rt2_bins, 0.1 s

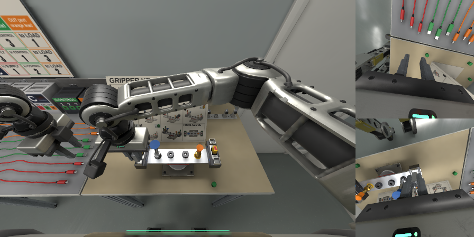R 272 131 1008, 0 0 -100, -1 100 0, 13. L 301 350 992, 0 0 -100, 100 1 0, 29. Base. Head 0 49. Camera 118 0 1360, 66 0 -75, 0 -100 0

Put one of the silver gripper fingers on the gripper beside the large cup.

0 128 128 126 128 128 128 255 128 128 128 128 128 128 188 128 128 128 128 128
